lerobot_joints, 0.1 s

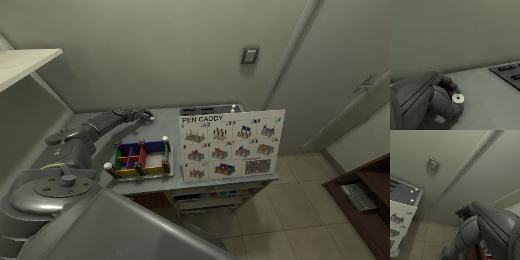R joints -22 134 46 93 111 -69 35, 526 -265 485, 0 0 -100, 100 0 0, 81, tips 13 -11 103, 18 89 104, 3 90 105, -10 90 102, -24 88 86. L joints 37 61 -53 46 138 -32 -20, 573 523 19, 31 -58 -75, -88 -47 0, 18, tips 13 -25 104, 20 -56 105, 5 -56 105, -8 -35 48, -18 -34 43. Torso joints 851. Base. Head 23 49. Camera 126 32 598, 61 26 -75, 39 -92 0
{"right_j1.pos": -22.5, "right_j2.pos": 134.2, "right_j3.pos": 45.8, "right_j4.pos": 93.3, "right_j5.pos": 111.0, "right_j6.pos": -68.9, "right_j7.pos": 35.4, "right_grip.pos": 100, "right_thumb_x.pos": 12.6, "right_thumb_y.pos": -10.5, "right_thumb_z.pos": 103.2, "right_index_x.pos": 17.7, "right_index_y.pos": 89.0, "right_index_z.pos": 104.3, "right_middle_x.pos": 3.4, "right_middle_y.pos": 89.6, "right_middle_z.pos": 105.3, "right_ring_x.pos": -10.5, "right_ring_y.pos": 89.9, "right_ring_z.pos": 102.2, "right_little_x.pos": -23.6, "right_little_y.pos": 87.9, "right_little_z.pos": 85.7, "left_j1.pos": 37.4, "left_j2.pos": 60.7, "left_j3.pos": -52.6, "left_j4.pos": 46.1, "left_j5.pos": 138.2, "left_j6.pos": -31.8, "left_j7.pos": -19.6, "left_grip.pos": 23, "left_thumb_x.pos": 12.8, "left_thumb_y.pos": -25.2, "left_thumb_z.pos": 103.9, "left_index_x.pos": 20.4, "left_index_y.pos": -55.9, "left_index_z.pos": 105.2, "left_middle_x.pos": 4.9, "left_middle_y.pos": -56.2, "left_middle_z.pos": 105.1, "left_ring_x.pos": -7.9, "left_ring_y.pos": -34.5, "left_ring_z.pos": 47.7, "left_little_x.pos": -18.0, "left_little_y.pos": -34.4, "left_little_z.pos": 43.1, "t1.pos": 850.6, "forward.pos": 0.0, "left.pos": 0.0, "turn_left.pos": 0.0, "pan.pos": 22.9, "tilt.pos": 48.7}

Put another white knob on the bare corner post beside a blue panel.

{"right_j1.pos": -22.5, "right_j2.pos": 134.2, "right_j3.pos": 45.8, "right_j4.pos": 93.3, "right_j5.pos": 111.0, "right_j6.pos": -68.9, "right_j7.pos": 35.4, "right_grip.pos": 100, "right_thumb_x.pos": 12.5, "right_thumb_y.pos": -10.3, "right_thumb_z.pos": 103.3, "right_index_x.pos": 17.8, "right_index_y.pos": 89.0, "right_index_z.pos": 104.3, "right_middle_x.pos": 3.3, "right_middle_y.pos": 89.6, "right_middle_z.pos": 105.3, "right_ring_x.pos": -10.6, "right_ring_y.pos": 89.9, "right_ring_z.pos": 102.2, "right_little_x.pos": -23.6, "right_little_y.pos": 87.9, "right_little_z.pos": 85.8, "left_j1.pos": 46.5, "left_j2.pos": 65.9, "left_j3.pos": -68.0, "left_j4.pos": 56.2, "left_j5.pos": 119.6, "left_j6.pos": -24.0, "left_j7.pos": 0.7, "left_grip.pos": 3, "left_thumb_x.pos": 14.4, "left_thumb_y.pos": -41.0, "left_thumb_z.pos": 98.9, "left_index_x.pos": 19.1, "left_index_y.pos": -47.5, "left_index_z.pos": 103.0, "left_middle_x.pos": 4.8, "left_middle_y.pos": -48.5, "left_middle_z.pos": 102.4, "left_ring_x.pos": -8.0, "left_ring_y.pos": -34.7, "left_ring_z.pos": 47.5, "left_little_x.pos": -17.8, "left_little_y.pos": -34.5, "left_little_z.pos": 42.7, "t1.pos": 850.6, "forward.pos": -0.1, "left.pos": 0.0, "turn_left.pos": 0.0, "pan.pos": 22.9, "tilt.pos": 48.7}
